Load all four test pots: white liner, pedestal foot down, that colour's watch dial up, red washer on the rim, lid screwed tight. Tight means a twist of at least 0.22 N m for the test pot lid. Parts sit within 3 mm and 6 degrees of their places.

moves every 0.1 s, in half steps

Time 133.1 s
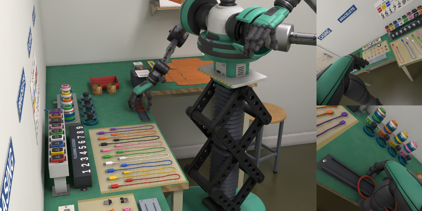C523 R483702721500600500403500478063t515509625i524587626m506587625r490540565l479539559e530635808 L584587571501600501588499547096t515512623i521394624m504394625r487393622l472396602e663591613

Rr500500501
Rt500503500i500496500m500495500
Rt500503500i500496500m500495500
Ri500496500m500495500
Rt500503500i500496500m500497500
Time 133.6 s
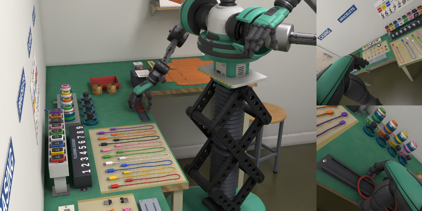C523 R483702721500600500403500478063t515507625i523585626m506585626r490540566l478539560e530635808 L584587571501600501588499547096t515512623i521394624m504394625r487393622l472396602e663591613

hold
Rt500503500
Rt500499500m500499500
Rt500507499i500496499m500496499r500500499l501500499
Rt500501500i500500499m500500499r499500500
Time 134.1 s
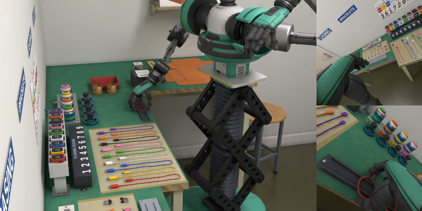C523 R483702721500600500403500478055t515511625i524581625m506581625r490540566l479539560e530635808 L584587571501600501588499547096t515512623i521394624m504394625r487393622l472396602e663591613

Rt500504500i500498500m500497500
Rt500501500i500502500m500501500
Rt500501500
Rr501500500
hold
